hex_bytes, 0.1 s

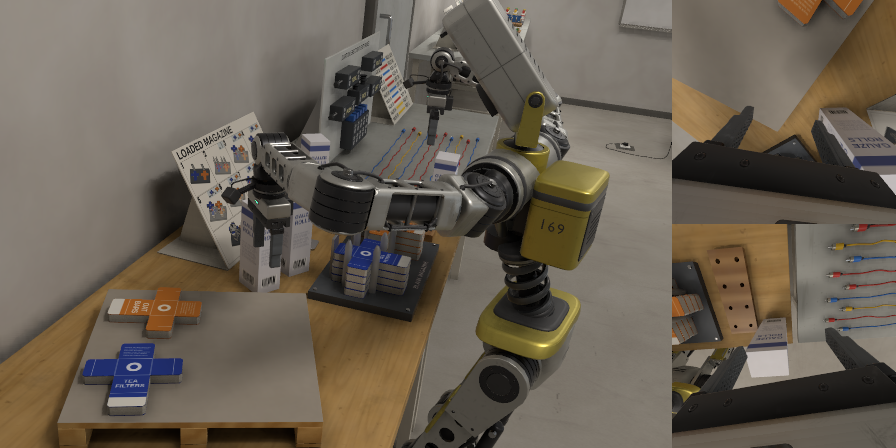R 315 528 1863, 0 100 0, 14 0 99, 110. L -84 604 1210, 0 100 0, -43 0 90, 82. Base. Camera 771, 4 40 91, 100 -9 0

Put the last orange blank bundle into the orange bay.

80080080080080080000D9337C48108028038C5423800800800
